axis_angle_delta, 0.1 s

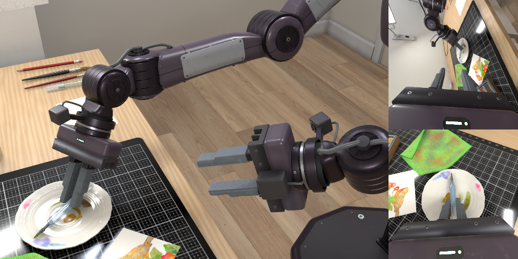R 789 -100 34, 50 33 -80, 56 -83 0, 12. L 612 98 183, 69 -63 -36, -24 26 -93, 40. Camera 843 533 622, -34 -73 -59, -91 42 0

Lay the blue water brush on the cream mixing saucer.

right position: 0.0 0.0 -0.2; gripper: 0.8
left rotation: 0.43 -0.90 -0.08 0.1
